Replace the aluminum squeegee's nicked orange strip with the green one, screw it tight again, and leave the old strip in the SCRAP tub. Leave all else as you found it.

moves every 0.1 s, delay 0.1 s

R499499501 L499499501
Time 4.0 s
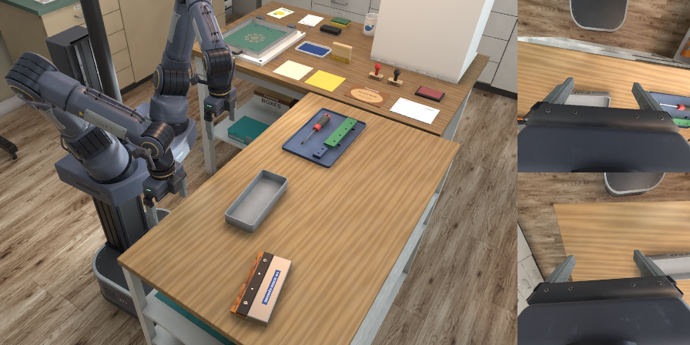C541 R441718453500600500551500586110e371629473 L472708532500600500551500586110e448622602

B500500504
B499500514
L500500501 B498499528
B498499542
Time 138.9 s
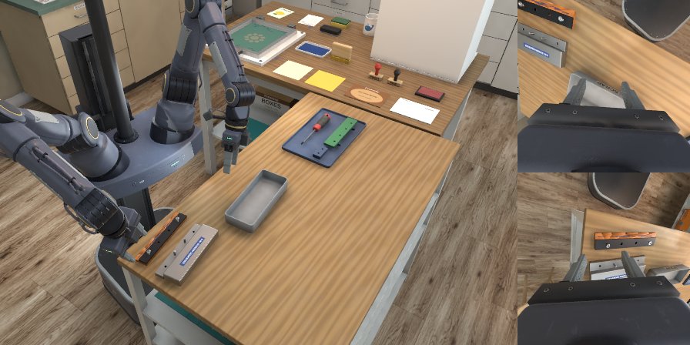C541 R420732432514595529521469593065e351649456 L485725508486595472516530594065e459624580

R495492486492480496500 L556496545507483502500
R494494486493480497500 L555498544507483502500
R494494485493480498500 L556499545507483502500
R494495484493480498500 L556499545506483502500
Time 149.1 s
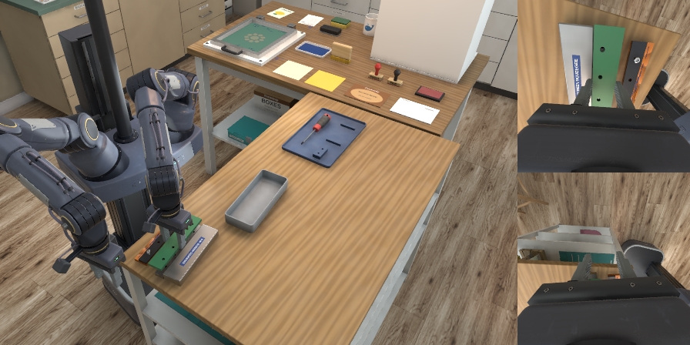C541 R410728403500600500411500545046e349655451 L442743444500600500411500545041e423662517

L500504502
L500505502
L500504501
L500504501
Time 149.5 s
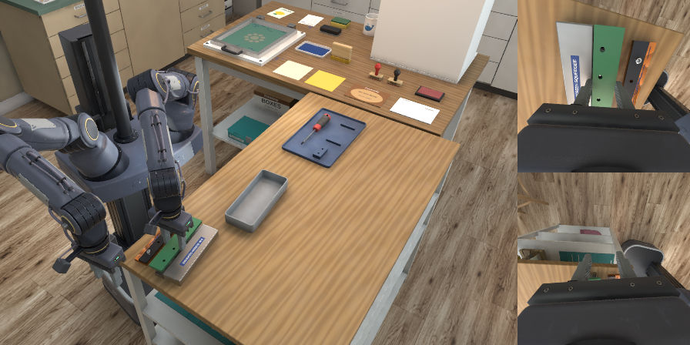C541 R410728403500600500411500545046e349655451 L442745444499600500411499545041e423663517

hold
hold
hold
L500499502499500500511
hold
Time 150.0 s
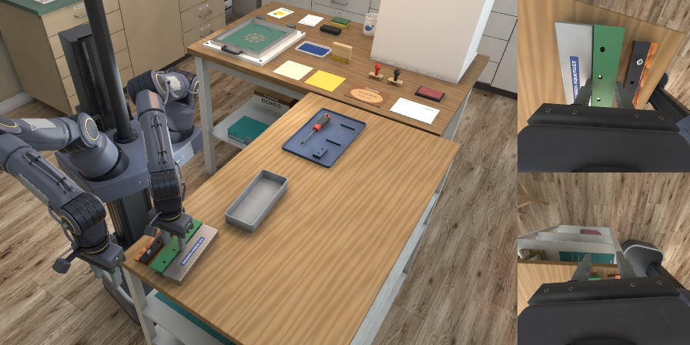C541 R410728403500600500411500545046e349655451 L442746444499600500411499545041e423663516

hold
hold
hold
L500499501
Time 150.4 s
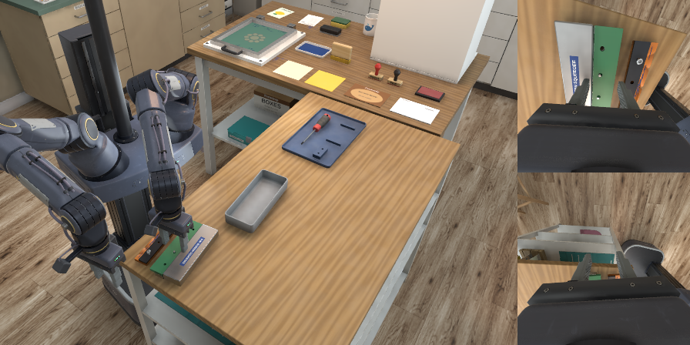C541 R410728403500600500411500545046e349655451 L442746444499600499411500545052e423662517

hold
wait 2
L500495502
L500490502
L501485503
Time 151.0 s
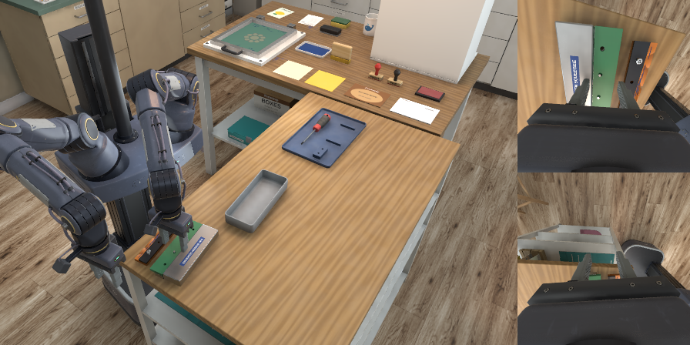C541 R410728403500600500411500545046e349655451 L442745444499600499411499545052e423662517

R500499502 L504483506
R501499504 L510481515499500501500
R503499509 L516481523496500502500
R509500523 L521485528489500506500e510461529
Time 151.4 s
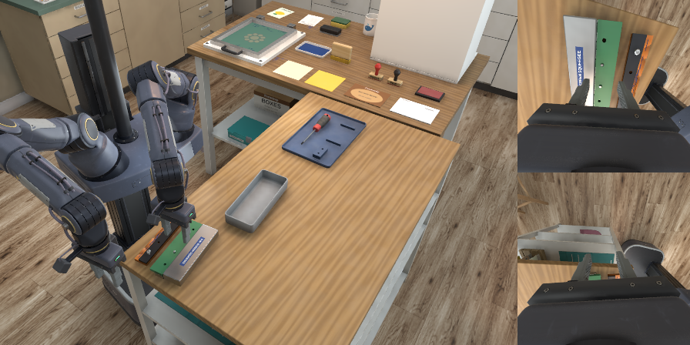C541 R411728405500600500411500545046e349655451 L446737449498600497411499545052e424654522

R515501539 L523490531482500510500
R522503556 L525494534476500512500
R527505566 L525497533474500513500
R528508569e512490507 L524502532475500513500
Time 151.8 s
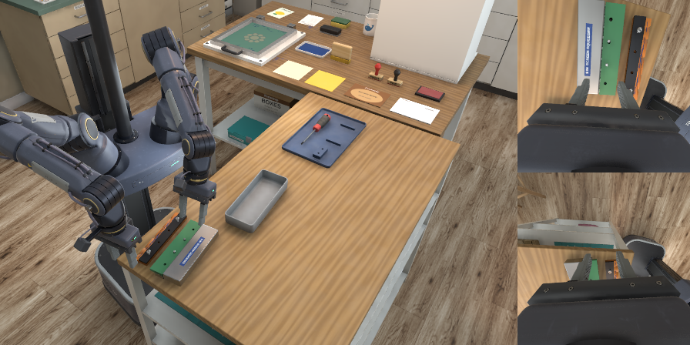C541 R418729421500600500410500545046e349650454 L455734460484595472411499546052e433639535

R527512568e515494503 L523505531474500513500
R522516558e518499499 L518507526475500512500e572501540
R517518546 L515507520476500511500e566513532
R510516529 L509506511479500509500e557520524
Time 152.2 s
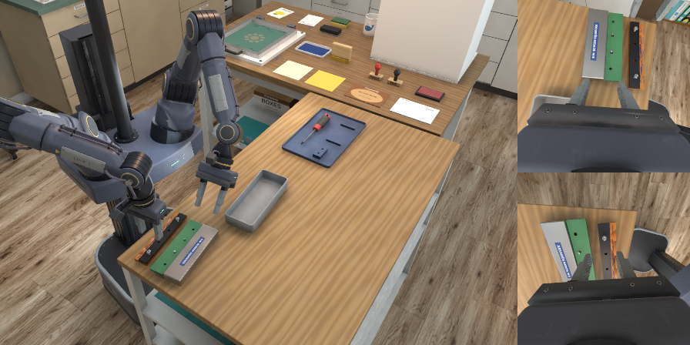C541 R429736449500600500410500545046e356647456 L464737472467571438411499546052e468635556

R505511514 L504503505483500508500e546521517
R501505504500501500500 L501501501489500505500
hold
R499500501500500500500
